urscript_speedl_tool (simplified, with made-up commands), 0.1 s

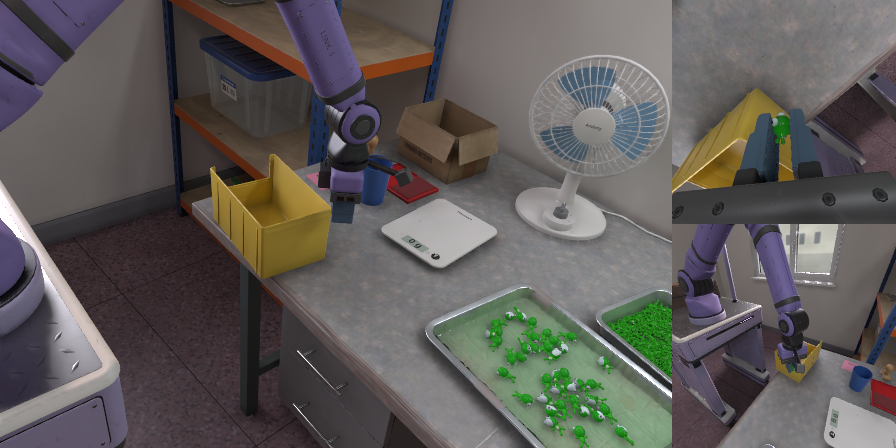R 67 595 887, 1 100 0, 0 0 -100, 14. Camera 746, 5 57 82, 100 -9 0

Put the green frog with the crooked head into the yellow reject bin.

speedl(in_tool([-0.108, -0.065, -0.023, 0.09, 0.02, 0.68]), a=5)
rq_move(255)
